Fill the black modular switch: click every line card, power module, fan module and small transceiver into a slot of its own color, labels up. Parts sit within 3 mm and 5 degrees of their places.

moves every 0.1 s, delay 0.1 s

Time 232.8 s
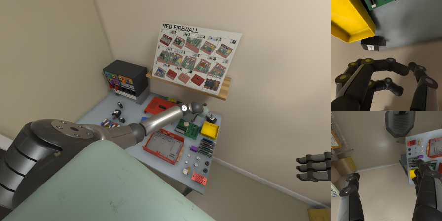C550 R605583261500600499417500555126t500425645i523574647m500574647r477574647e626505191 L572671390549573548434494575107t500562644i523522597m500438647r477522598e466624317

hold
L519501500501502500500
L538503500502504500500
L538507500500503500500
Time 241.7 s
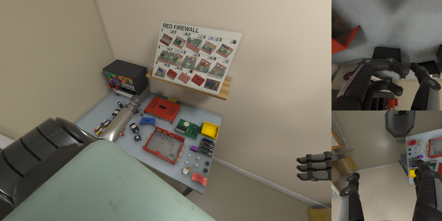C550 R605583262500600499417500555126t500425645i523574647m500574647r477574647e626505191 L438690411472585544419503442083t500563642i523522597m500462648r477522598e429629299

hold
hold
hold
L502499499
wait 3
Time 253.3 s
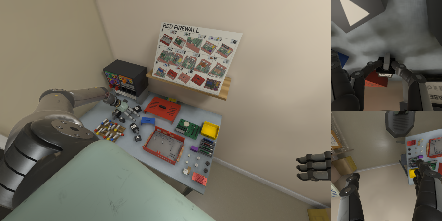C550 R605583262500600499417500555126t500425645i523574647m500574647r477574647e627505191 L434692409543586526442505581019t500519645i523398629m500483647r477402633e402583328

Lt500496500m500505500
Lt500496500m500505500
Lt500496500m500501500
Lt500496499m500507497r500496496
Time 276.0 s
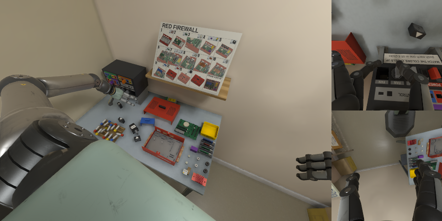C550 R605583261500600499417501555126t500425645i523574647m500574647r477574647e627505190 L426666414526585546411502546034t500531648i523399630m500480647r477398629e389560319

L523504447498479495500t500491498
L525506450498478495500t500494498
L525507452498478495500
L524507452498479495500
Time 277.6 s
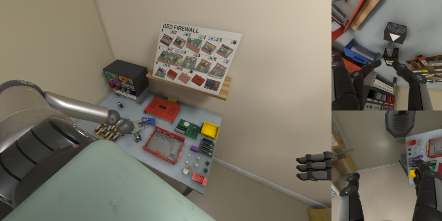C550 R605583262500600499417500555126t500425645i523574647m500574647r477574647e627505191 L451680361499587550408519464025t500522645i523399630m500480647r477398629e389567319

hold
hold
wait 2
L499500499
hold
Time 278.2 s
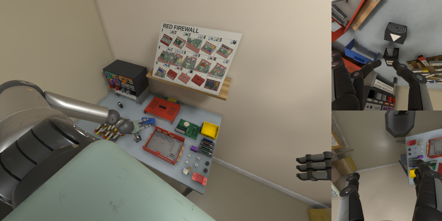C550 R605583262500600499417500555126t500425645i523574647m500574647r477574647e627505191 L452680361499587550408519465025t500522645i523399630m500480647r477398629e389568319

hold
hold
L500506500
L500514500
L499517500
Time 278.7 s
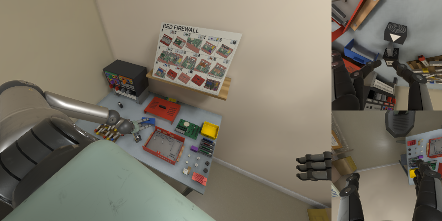C550 R605583262500600499417500555126t500425645i523574647m500574647r477574647e627505191 L451682361499587550408519465025t500522645i523399630m500480647r477398629e389568319

L500517499
L500518500500501499500
L500517501t500502501
L499507500
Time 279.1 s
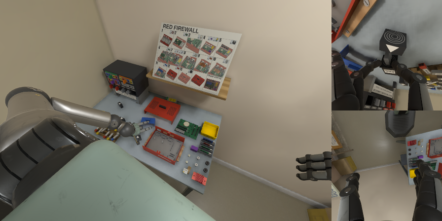C550 R605583262500600499417500555126t500425645i523574647m500574647r477574647e627505192 L451689362499587550408519465024t500521644i523399630m500480647r477398629e390574319

L499502499
L500499498e502499503
hold
hold
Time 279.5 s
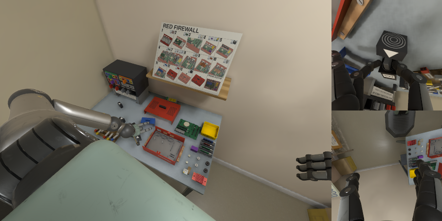C550 R605583262500600499417500555126t500425645i523574647m500574647r477574647e627505191 L451691361499587550408519465024t500522645i523399630m500480647r477398629e391575319

hold
Lt500498500m500502500
Lt500495500m500505500
Lm500505500
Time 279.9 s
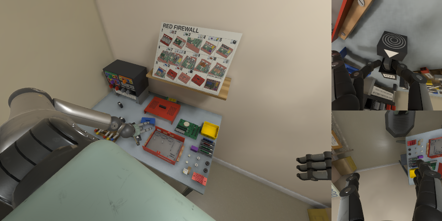C550 R605583262500600499417500555126t500425645i523574647m500574647r477574647e627505191 L451691361499587550408519465024t500522645i523399630m500480647r477398629e391575319

Lt500495500m500506500
Lt500495500m500506500
Lt500495500m500506500
Lt500495500m500506500
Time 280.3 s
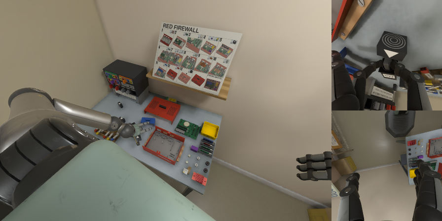C550 R605583262500600499417500555126t500425645i523574647m500574647r477574647e627505191 L451691361499587550408519465011t500516645i523399630m500487647r477398629e391575319

Lt500495498i500499499m500509496
Lt500486493i500502501m500523487r500502502
Lt500477487i500505504m500535477r500504504
Lt500475486i500507505m500535476r500506505
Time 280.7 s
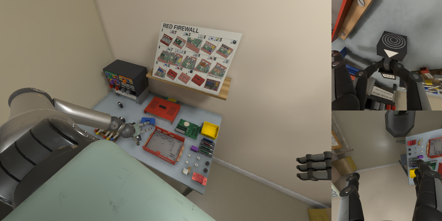C550 R605583262500600499417500555126t500425645i523574647m500574647r477574647e627505191 L451691361499587550408519465007t500514645i523401633m500490646r477399630e391575319

Li500505504m500535477r500506505
L500497499i500503502r500506505
L500488499i500501501r500507505
L500477499i500501501r500507504
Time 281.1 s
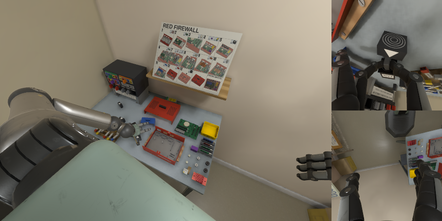C550 R605583262500600499417500555126t500425645i523574647m500574647r477574647e627505191 L451690361499587550408519465006t500513644i523410639m500490646r477405635e391575319

L500465500i500502501r500507504
L499458501r500507504
L495457508500505500500r500506504
L489461516500510500500r500506503
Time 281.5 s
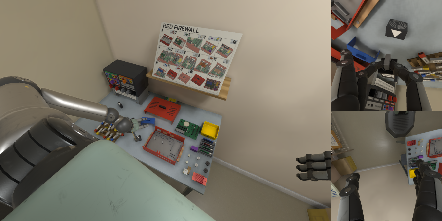C550 R605583262500600499417500555126t500425645i523574647m500574647r477574647e627505191 L451675362500587550408520466006t500513644i523415642m500490646r477414640e389565319

L482473528500517500500r500507503
L477485536500522500500
L474492541500524500500
L473494544500526500500
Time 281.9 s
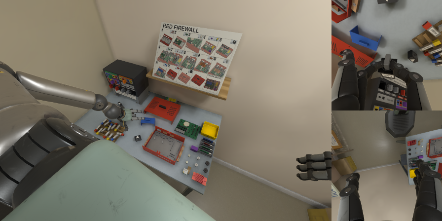C550 R605583262500600499417500555126t500425645i523574647m500574647r477574647e627505191 L443666375513587548402519492006t500513644i523416643m500490646r477421644e386548317

L473495544500526500500
L473495543501526500500
L474496543501526500500
L476497541500525500500
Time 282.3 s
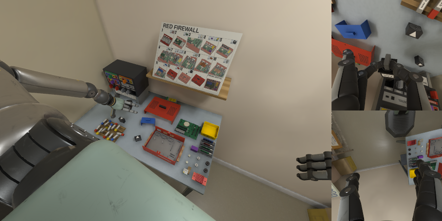C550 R605583262500600499417500555126t500425645i523574647m500574647r477574647e627505191 L430664397532587538408519534006t500513644i523417643m500490646r477421644e386548317

L482496540500520500500
L489496536501515500500
L498498525501508500500
L505498516500503501500
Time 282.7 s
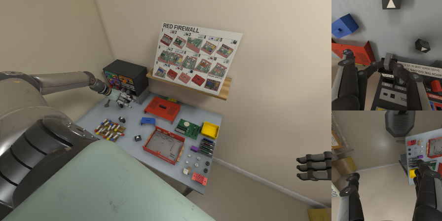C550 R606583262500600499417500555126t500425645i523574647m500574647r477574647e627505191 L425663411540587530418519554006t500513644i523417643m500490646r477421644e390561321

L506498509
L504497505
L501498501
hold
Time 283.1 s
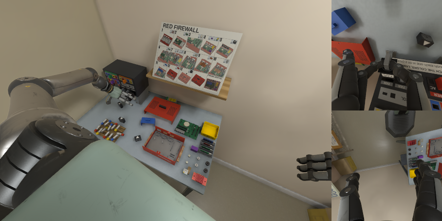C550 R605583262500600499417500555126t500425645i523574647m500574647r477574647e627505191 L427663415540587529418519555006t500513644i523417643m500490646r477421644e393568324

L500499499
hold
hold
hold
hold
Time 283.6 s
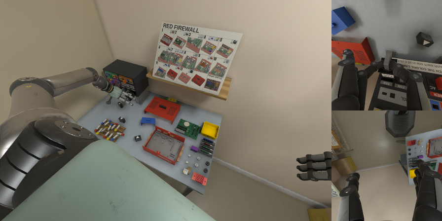C550 R605583262500600499417500555126t500425645i523574647m500574647r477574647e627505191 L427663415539587529418519555006t500513644i523417643m500490646r477421644e394568324

hold
hold
L500498497
hold
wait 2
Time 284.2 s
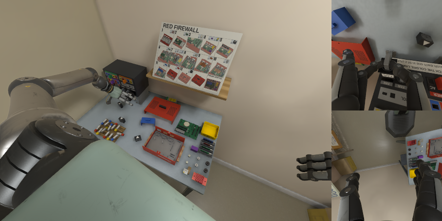C550 R605583262500600499417500555126t500425645i523574647m500574647r477574647e627505191 L427663415539587529418519555006t500513644i523417643m500490646r477421644e393568324

L503498500502502500500
L504498502503503500500
L505498503503502501500
L505498504503501501500
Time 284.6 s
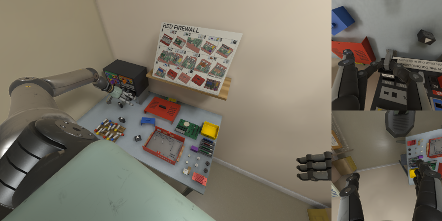C550 R605583262500600499417500555126t500425645i523574647m500574647r477574647e627505191 L428663416540587530420517557006t500513644i523417643m500490646r477421644e394568324

L505498505
L504498507
L505498510
L507499513
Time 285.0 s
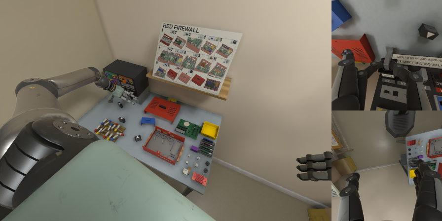C550 R605583262500600499417500555126t500425645i523574647m500574647r477574647e627505191 L430663419540586532420515558006t500513644i523417643m500490646r477421644e395570326

L508498515
L509498515
L506498509
hold
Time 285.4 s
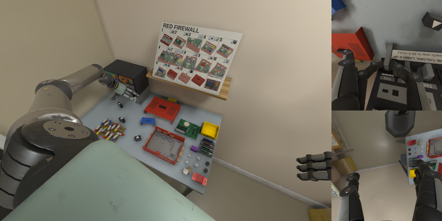C550 R605583262500600499417500555126t500425645i523574647m500574647r477574647e627505191 L433663426540586531420516558006t500513644i523417643m500490646r477421644e403575331

hold
Lm500535479r500501501
Lt500481491i500496497m500527485
Lt500493497i500498499m500510496
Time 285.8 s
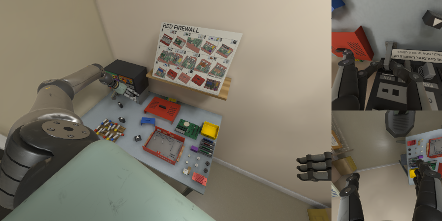C550 R605583261500600499417500555126t500425645i523574647m500574647r477574647e627505191 L433663426540586531420516558006t500513644i523417643m500490646r477422644e404576332

Lt500501500i500499500m500501500r500500499
Lm500499500
Lt500501500r500499499
Lm500500499
Lt500503500i500497498m500497500r500495498
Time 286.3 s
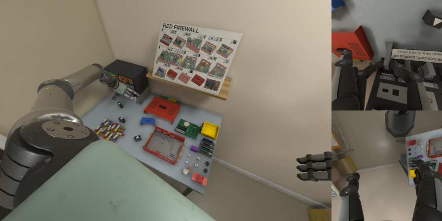C550 R605583262500600499417500555126t500425645i523574647m500574647r477574647e627505191 L433663426540586531420516558011t500516645i523416643m500487647r477422644e404576332

Lt500507500i500492495m500492500r500491496
Lt500508500i500487491m500491500r500484491
Lt500505500i500487491m500494500
Lt500502500i500491493m500498500r500486491
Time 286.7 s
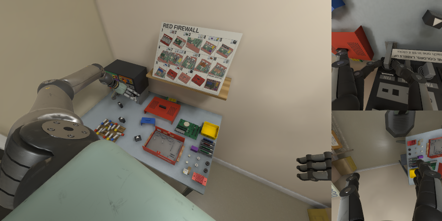C550 R605583262500600499417500555126t500425645i523574647m500574647r477574647e627505191 L433663426540586532420516558024t500522645i523407637m500480646r477410638e404576332

Lr500490493
L499499497i500495496
L495499489503499502500
L494499481506499504500r500499499
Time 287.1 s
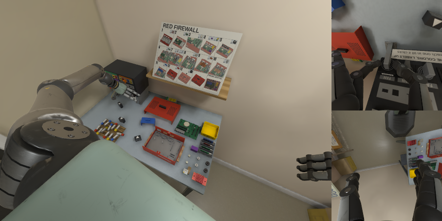C550 R605583262500600499417500555126t500425645i523574647m500574647r477574647e627505191 L433663426539586532420515558026t500523645i523400631m500479646r477398630e403576331

L499499477507498505500i500498498
L507500479507498505500i500498498
L512501486506498503500
L512501494504499502500i500497497r500498498
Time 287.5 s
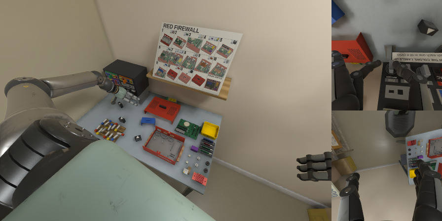C550 R606583262500600499417500555126t500425645i523574647m500574647r477574647e627505191 L434664418531585543417502556026t500523645i523400631m500479646r477399631e392566323

L510501503
L508500509
L507499512501500500500
L505498512
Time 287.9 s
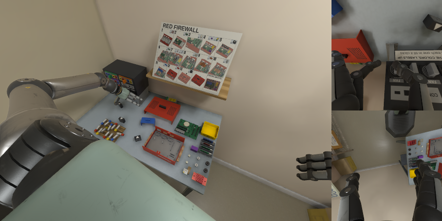C550 R605583262500600499417500555126t500425645i523574647m500574647r477574647e627505191 L437664420530585544417501556026t500523645i523400631m500479646r477399631e393569323

L505498510
L506498509t500499500
L508498511t500501501
L510498513
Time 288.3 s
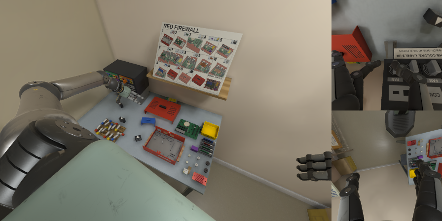C550 R606583262500600500417500555126t500425645i523574647m500574647r477574647e627505192 L438665424529585544417500555023t500520644i523400631m500479646r477399631e396573326

L510497513t500504502
L511497512
Lt500507503
Lt500508504
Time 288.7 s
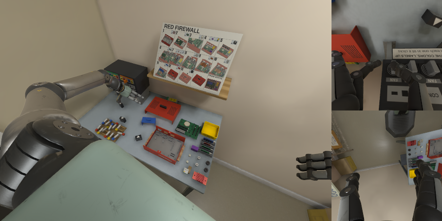C550 R606583262500600500417500555126t500425645i523574647m500574647r477574647e628505193 L439665426528586543416500554020t500517643i523400631m500479646r477399631e399575329

L511497509t500510504
L507497501
L501497489502502498500t500511504
L496496474
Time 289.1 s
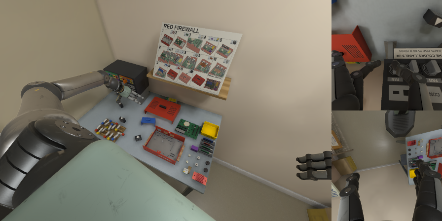C550 R606583262500600499417500555126t500425645i523574647m500574647r477574647e627505192 L438664424529585544416500555025t500522645i523400631m500479646r477399631e397574327

L494495458t500503501
L503490448t500497499
L513486446t500495498
L519486451
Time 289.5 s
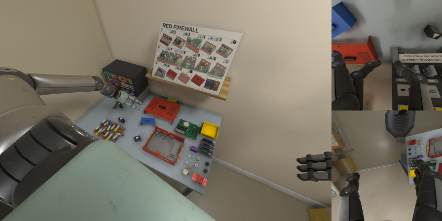C550 R605583261500600499417500555126t500425645i523574647m500574647r477574647e627505190 L438662406530585545417500555029t500526646i523400631m500479646r477399631e388557319

L520488458t500497499
L516491468
L511493477e497489494
L505496487e499497498
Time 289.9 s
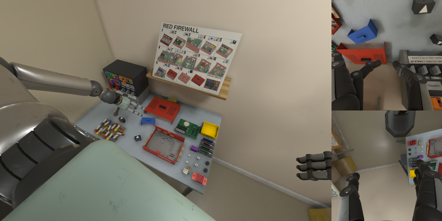C550 R605583262500600499417500555126t500425645i523574647m500574647r477574647e627505191 L446657390530584545417500556026t500523645i523400631m500479646r477399631e387544318

hold
hold
hold
hold
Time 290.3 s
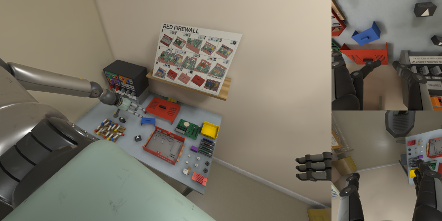C550 R605583262500600499417500555126t500425645i523574647m500574647r477574647e627505191 L447657388530584544417500556026t500523645i523400631m500479646r477399631e387543317

L501499499
L501499499
L501499499
hold
L500499499
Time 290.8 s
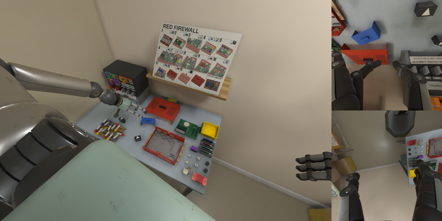C550 R605584262500600499417500555126t500425645i523574647m500574647r477574647e627505191 L447657388530584544417500556026t500523645i523400631m500479646r477399631e386543317

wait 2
B499502498
B495509492
B489519483
B483530474
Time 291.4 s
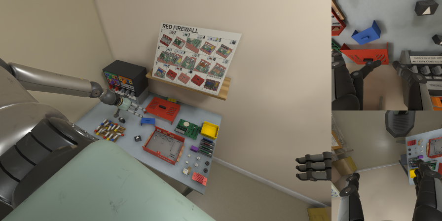C550 R605584262500600499417500555126t500425645i523574647m500574647r477574647e626505191 L446657388530585544417500556026t500523645i523400631m500479646r477399631e385543317

B479540466
B475547460
B472552455
B471557451
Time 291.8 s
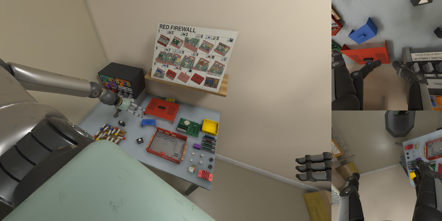C550 R605583262500600500417500555126t500425645i523574647m500574647r477574647e626505191 L446657389530584545417500556026t500523645i523400631m500479646r477399631e385543317

B470559449
B471558450
B471555452
B473553454
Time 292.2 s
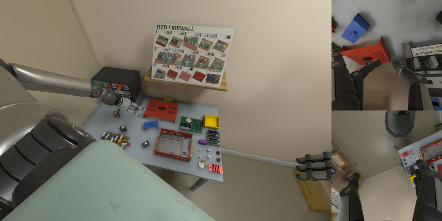C550 R606583262500600499417500555126t500425645i523574647m500574647r477574647e623505189 L447657389530584544417500556026t500523645i523400631m500479646r477399631e385543319

B476546460
B480539466
B483530473
B488521481
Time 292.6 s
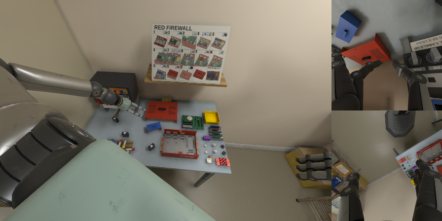C550 R606583262500600499417501555126t500425645i523574647m500574647r477574647e629505191 L448658389530584544417500556026t500523645i523400631m500479646r477399631e388543317

B494510491
hold
hold
hold
